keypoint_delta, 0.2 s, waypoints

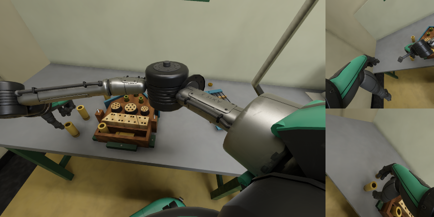R -346 396 290, 0 100 0, -24 0 97, 43, tips 15 18 124, 24 77 125, 6 76 125, -10 40 66, -21 39 60. L -464 108 90, 0 100 0, 32 0 -95, 96, tips 15 12 123, 21 -106 124, 4 -106 125, -13 -107 122, -28 -104 102. Base. Head -28 43. Camera 505, 3 74 67, 100 -4 0

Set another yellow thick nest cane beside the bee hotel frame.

R500503501499499502501500494t500501500i500499500m500500500r500500499l500500499 L501500500499501500498500500 B500499500
